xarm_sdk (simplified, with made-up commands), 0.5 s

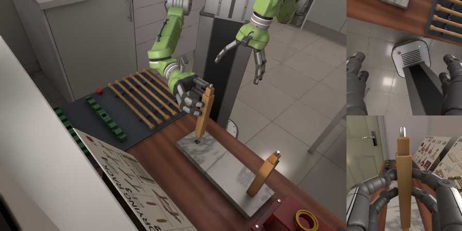R 503 29 193, 61 79 -8, 79 -61 1, 17, tips 19 -17 146, 18 16 146, -18 16 146, -18 -17 146. L 300 95 214, 7 -13 -99, -30 -95 10, 126, tips 18 74 147, 18 -74 147, -18 -74 147, -18 74 147. Base. Camera 999 81 652, -67 -19 -72, -33 94 5
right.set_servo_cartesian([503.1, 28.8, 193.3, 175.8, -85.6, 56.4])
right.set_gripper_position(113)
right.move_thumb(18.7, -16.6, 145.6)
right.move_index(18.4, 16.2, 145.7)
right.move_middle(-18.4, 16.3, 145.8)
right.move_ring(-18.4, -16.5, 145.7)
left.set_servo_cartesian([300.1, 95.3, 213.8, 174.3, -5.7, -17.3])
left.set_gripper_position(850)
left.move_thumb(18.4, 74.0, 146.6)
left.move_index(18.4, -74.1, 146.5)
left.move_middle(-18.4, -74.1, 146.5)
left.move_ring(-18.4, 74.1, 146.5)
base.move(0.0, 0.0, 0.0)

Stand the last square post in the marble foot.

right.set_servo_cartesian([499.9, 24.0, 177.5, 175.7, -86.8, 55.5])
right.set_gripper_position(15)
right.move_thumb(18.5, 9.1, 132.4)
right.move_index(18.4, -19.2, 126.0)
right.move_middle(-18.4, -18.7, 126.8)
right.move_ring(-18.4, 18.8, 125.3)
left.set_servo_cartesian([300.5, 95.5, 213.5, 174.3, -5.8, -17.3])
